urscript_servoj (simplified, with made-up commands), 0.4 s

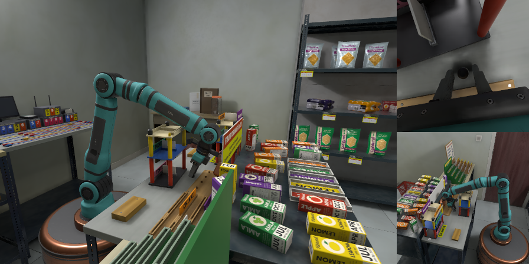R joints -40 10 107 2 86 5, 496 372 15, -32 -22 -92, -56 83 0, 37. Base. Camera 1304 -169 458, -79 56 -24, 57 82 1
servoj([-0.6934, 0.1711, 1.8669, 0.0352, 1.4970, 0.0876])
rq_move(169)
set_base([0.000, 0.000, 0.0000])

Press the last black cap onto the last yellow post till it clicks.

servoj([-0.6933, 0.1735, 1.8687, 0.0350, 1.4943, 0.0875])
rq_move(255)
set_base([0.000, 0.000, -0.0001])
